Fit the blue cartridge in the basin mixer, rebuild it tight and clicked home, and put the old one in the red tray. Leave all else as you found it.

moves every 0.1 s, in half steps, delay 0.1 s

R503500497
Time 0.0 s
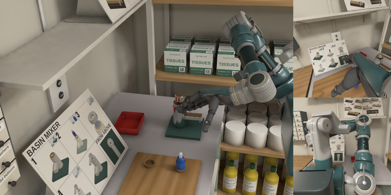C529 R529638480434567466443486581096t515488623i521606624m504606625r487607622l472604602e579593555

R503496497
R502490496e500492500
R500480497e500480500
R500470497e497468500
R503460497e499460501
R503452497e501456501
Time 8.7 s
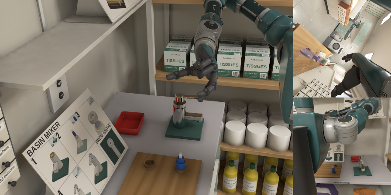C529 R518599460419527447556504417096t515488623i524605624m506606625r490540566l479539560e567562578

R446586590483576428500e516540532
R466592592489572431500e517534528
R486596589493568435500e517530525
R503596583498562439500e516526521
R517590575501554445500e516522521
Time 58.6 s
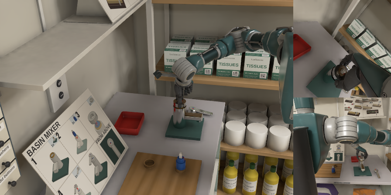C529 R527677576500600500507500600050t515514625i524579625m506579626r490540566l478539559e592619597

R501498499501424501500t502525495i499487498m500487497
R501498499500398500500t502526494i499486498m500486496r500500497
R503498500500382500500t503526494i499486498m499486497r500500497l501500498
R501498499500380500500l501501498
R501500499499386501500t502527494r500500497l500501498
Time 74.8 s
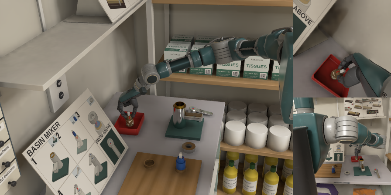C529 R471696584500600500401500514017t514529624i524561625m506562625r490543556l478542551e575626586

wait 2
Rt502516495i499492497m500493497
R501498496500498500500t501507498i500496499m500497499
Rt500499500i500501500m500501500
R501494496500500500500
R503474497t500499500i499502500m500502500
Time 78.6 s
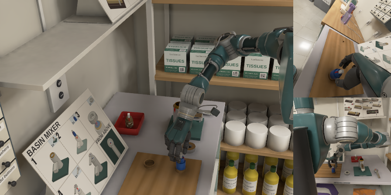C529 R522694505500600500440500420038t515519624i524572625m506573625r490540566l479540559e579623590

Rt500504500i500495500m500495500
R500498497t499504500i500495500m500495500
Rt499504500i500495500m500495500
R501498499501498499500t500505500i500494500m500495500
R503498497501500499500t500505500i500494500m500495500
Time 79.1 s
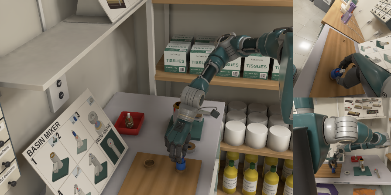C529 R522695505500600500440500420025t515525624i524565626m506565625r490540566l479540559e579624590

Rt500505500i500496500m500495500
Rt500500499i500500499m500495500
R501500499500498500500t501505499i499496499m500499499
R501500499500500500500t501513497i499492498m500496498r500500498l500500498
Rt502518496i498491498m500495497r500500497
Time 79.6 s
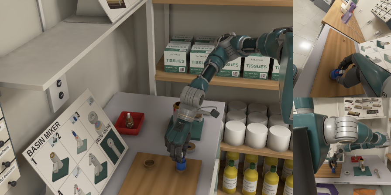C529 R522695505500600500441500420020t515526625i524562626m506560626r490540566l479540559e579624590

Rt501516496i498491497l500500497
Rt501516496i498490497m499493497r500500497
Ri498489496r500500497l501500498
Rt502516495l501501498
Rt502517495m500493497r500500497l501501498
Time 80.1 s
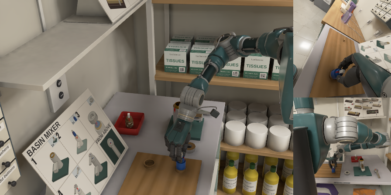C529 R522695505500600500440500420017t514529625i524561626m506560625r490540561l479540556e579624590

R501490496l500500498
R501470496t502518495m500493497r500501497l500500498
R503446503500500503500i498489497l500500498
R503426514501500504500m500492497r500501498l500501498
R506414534500500508500t502519494i498488496
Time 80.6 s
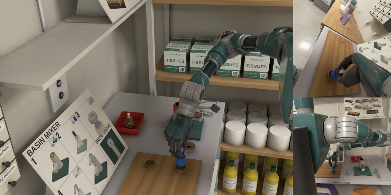C529 R522688506499600500440500420017t515529625i524561626m506560625r490541558l479540553e579621591

R507408559502500516500t502520494r499501498l500501499
R510410582502500518500t502521493i498487495m500491496e587438545
R510414593502500518500r499501499l500501499e598440539
R510426599503500514500r500502499e598444531
R510442607504500507500
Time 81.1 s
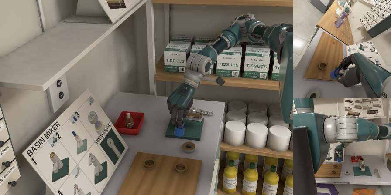C529 R524666524486599501441492420017t514529624i524561626m506560625r490542556l478542551e596608601

R509456614506500500500
R508468619506500494500
R508480622504500490500
R508490624500500486500
R508500622497500483500
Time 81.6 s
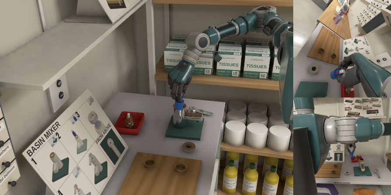C529 R526657554488599504440496420017t514529624i524561626m507560625r490543555l478542551e616601604

R508510613495500482500
R507518588496500485500
R505528549497500489500
R503526520
hold
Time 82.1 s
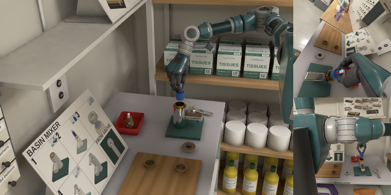C529 R527661576500600500440500420017t514529624i524561626m507560625r490543555l478542551e619601604

hold
R501498496t503521493i498488496
hold
R501500496500502500500
R500498497500510500500
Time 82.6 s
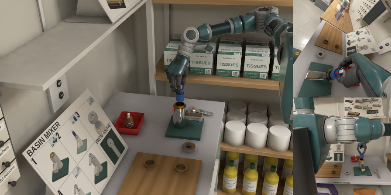C529 R527662576500600500440500420016t515529624i525561626m507560625r490543555l478542551e619602604

R500498497497518500500
R501498496497520500500
R501498496497518500500
R501498496
hold
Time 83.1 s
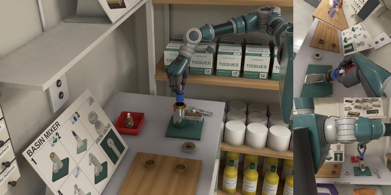C529 R527662576500600498430499429016t515529624i525561626m507560625r490543555l478542551e621601604

hold
R501502496
R501506496
R503510497e501492501
R501510499t504521494e500494500
R500508497501502501500
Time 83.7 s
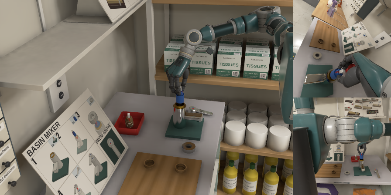C529 R527664576500600498430499429016t515529624i525561626m507560625r490543555l478542551e621601604

R501512496
R503510497
R501510499
R500510497
R501512496
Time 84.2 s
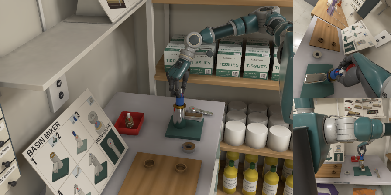C529 R527667576500600498429499430017t516529625i525561626m507560625r490543555l478542551e621601604

R503512497
R503510497
R503510497
R501510496
R500510497
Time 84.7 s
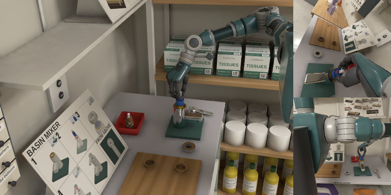C529 R527670576500600498429499430017t516529625i525561626m507560625r490543555l478542551e620602604

R501510499
R503510497
R503512497
R501512496
R501510496
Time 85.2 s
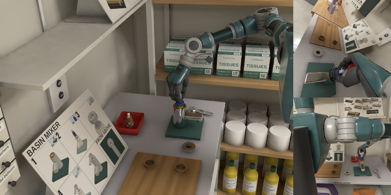C529 R527673576500600498429499430017t516529625i525561626m507560625r490543555l478542551e619603604

R501510496
R503510497
R503510497
R501498499
hold
